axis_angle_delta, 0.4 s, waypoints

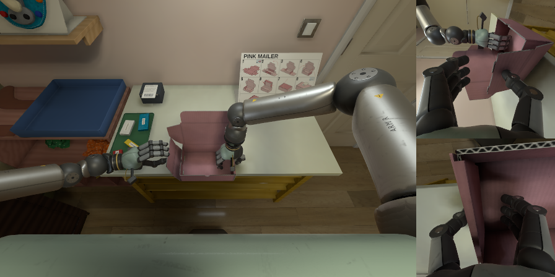R 470 -97 21, 0 -1 -100, -2 100 -1, 55, tips 0 -37 145, 23 36 146, 0 36 146, -23 36 146. L 435 166 152, 25 -96 -15, -3 14 -99, 60, tips 0 40 145, 23 -38 146, 0 -38 147, -23 -38 146. Base. Head 0 55. Camera 121 1 711, 57 0 -82, 0 -100 0

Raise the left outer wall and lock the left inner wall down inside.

right position: -0.1 -0.1 -1.6; rotation: -0.99 -0.06 -0.14 2.4; gripper: 6.2; thumb: 0.0 0.0 0.0; index: 0.0 1.0 0.2; middle: 0.0 0.7 0.1; ring: 0.0 0.4 0.2
left position: 1.5 -5.9 -0.4; rotation: -0.98 -0.22 -0.02 4.5; gripper: 5.8; thumb: 0.0 -0.2 0.0; index: 0.0 -0.1 0.0; middle: 0.0 0.0 0.0; ring: 0.0 0.0 0.0
base: 0.0 0.0 0.0
head: -0.1 0.0
